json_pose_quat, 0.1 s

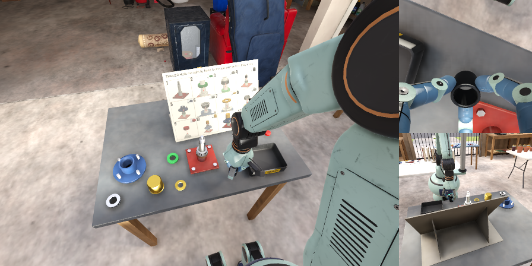R 329 -4 58, 1 0 -100, 14 99 0, 27, tips 0 -21 146, 18 10 146, -19 11 146. Base. Camera 50 193 650, 62 -15 -77, -23 -97 0
{"arm": {"position": [0.329, -0.004, 0.058], "rotation": [0.004, 0.073, 0.997, -0.001], "gripper": 0.027, "thumb": [0.000, -0.021, 0.146], "index": [0.018, 0.010, 0.146], "middle": [-0.019, 0.011, 0.146]}, "base": [0.000, 0.000, 0.000]}

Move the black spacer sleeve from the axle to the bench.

{"arm": {"position": [0.328, -0.004, 0.045], "gripper": 0.012, "thumb": [0.000, -0.001, 0.135], "index": [-0.006, -0.003, 0.130], "middle": [0.006, -0.004, 0.130]}}
